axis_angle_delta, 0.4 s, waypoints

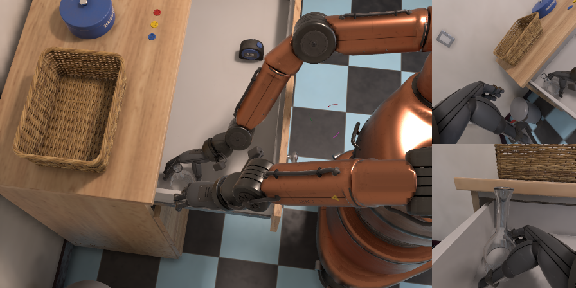R 637 112 35, 19 68 -70, 96 -26 0, 81, tips 13 -10 103, 18 89 104, 3 90 105, -11 90 102. L 543 231 317, 0 0 -100, -100 0 0, 81, tips 13 10 103, 18 -89 104, 3 -89 105, -11 -90 102. Camera 434 521 1361, 9 -37 -92, -99 -14 -4

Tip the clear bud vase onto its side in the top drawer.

right position: 0.0 0.0 0.0; rotation: -0.23 -0.84 -0.49 0.1; gripper: 7.4; thumb: 0.0 0.8 0.1; index: 0.0 -0.8 0.1; middle: 0.0 -0.9 0.0; ring: 0.0 -0.9 0.0
left position: 0.0 0.0 0.0
